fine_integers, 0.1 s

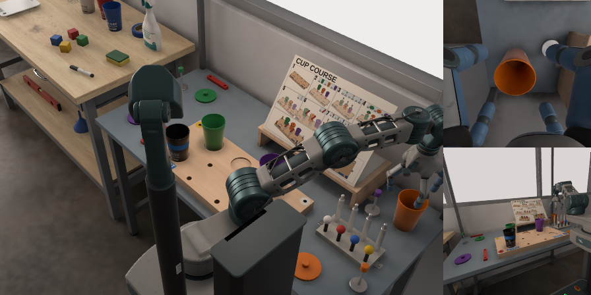R -224 -614 169, -1 -2 -100, 71 -70 1, 108, tips 0 -63 157, 63 0 157, 0 63 157, -63 0 157. Base. Camera -557 462 1226, 55 -49 -68, -67 -74 0
-22403,-61397,16932,28876,12068,-193,10771,0,-6348,15701,6282,0,15722,0,6324,15746,-6323,0,15731,0,0,0

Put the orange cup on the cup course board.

-22700,-63854,13730,28697,11996,-501,10770,0,-6369,15701,6317,0,15722,0,6361,15745,-6359,0,15731,-24,0,1
